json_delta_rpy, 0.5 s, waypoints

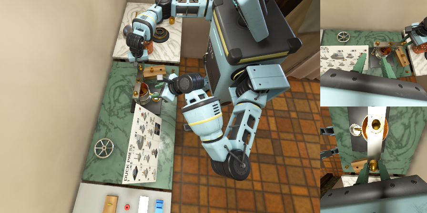R 507 -69 1036, 0 -1 -100, 100 10 0, 26. L 422 202 1198, 60 -28 -75, -42 -91 0, 42. Base. Camera 427 522 1801, -3 -37 -93, -100 8 0

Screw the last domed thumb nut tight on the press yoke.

{"right": {"position": {"x": -0.9, "y": -0.1, "z": -0.1}, "rotation": {"roll": 0.2, "pitch": -0.4, "yaw": -65.1}, "grip": 0.21}, "left": {"position": {"x": -0.3, "y": 0.0, "z": 0.3}}, "base": {"forward": 0.0, "left": 0.1, "turn_left": 0.0}}
